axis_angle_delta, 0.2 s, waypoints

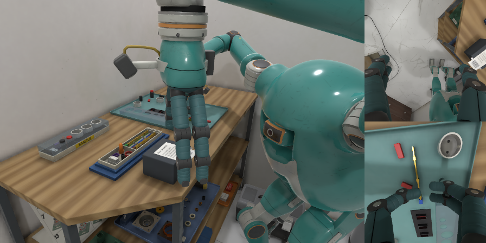R 319 -379 57, 0 0 -100, 68 73 0, 13, tips 0 -16 129, 12 14 131, -12 14 131. L 522 263 288, 0 0 -100, 0 -100 0, 126, tips 0 75 145, 12 -74 147, -12 -74 147. Base. Camera 593 555 462, -22 -88 -42, -97 23 3

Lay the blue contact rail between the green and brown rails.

right position: -1.5 -1.0 -1.0; rotation: 0.00 0.00 1.00 2.5; gripper: 1.3; thumb: 0.0 -0.1 0.1; index: 0.0 0.0 0.0; middle: 0.0 0.0 0.0
left position: 0.0 0.0 0.0; rotation: 0.56 -0.82 -0.15 0.1
base: 0.0 0.0 0.0
